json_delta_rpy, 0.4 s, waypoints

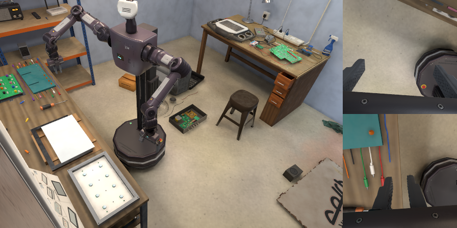R 300 -577 919, 0 0 -100, -97 26 0, 22. L 439 454 897, 0 0 -100, 0 -100 0, 110. Base. Camera 1184 1019 2069, -63 -36 -69, -56 83 7

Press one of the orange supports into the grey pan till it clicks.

{"right": {"position": {"x": -0.4, "y": 0.3, "z": 0.2}, "rotation": {"roll": -0.1, "pitch": 0.0, "yaw": 0.0}}, "left": {"position": {"x": -0.3, "y": 0.8, "z": -0.2}, "rotation": {"roll": -0.1, "pitch": 0.0, "yaw": 0.0}}, "base": {"forward": -7.8, "left": -88.8, "turn_left": -0.7}}
